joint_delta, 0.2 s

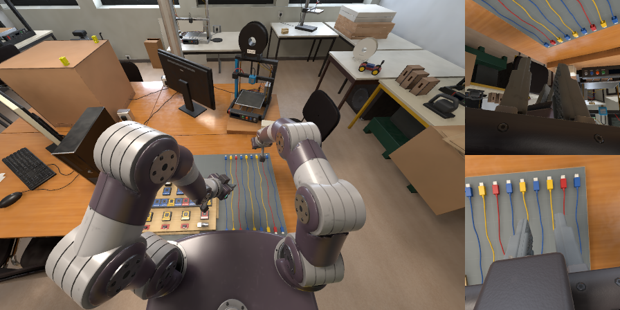R joints -4 24 51 63 -20 12 17, 602 -166 250, 49 -4 -87, 8 -99 9, 28. L joints -28 -2 45 129 -15 -33 -5, 353 -2 299, 51 -43 -75, 72 69 10, 28. Torso joints 782. Base. Camera 17 -3 921, 62 -2 -79, -3 -100 0

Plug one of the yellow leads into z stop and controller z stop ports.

R460622419397543574516500 L508501504504434494456500 B500500500
